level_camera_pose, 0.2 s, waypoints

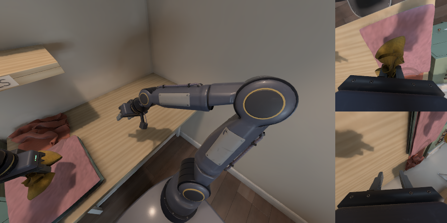R -213 412 367, -69 71 17, -66 -50 -56, 45. L -429 417 124, -9 98 19, -91 0 -42, 14. Base. Head -40 45. Camera 723, 0 71 70, 100 0 0
R447603342431571517434450444045 L393604281491598519409500458014 B500500500 E500500

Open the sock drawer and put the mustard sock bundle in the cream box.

L393604281491598519410500457008 B486563506
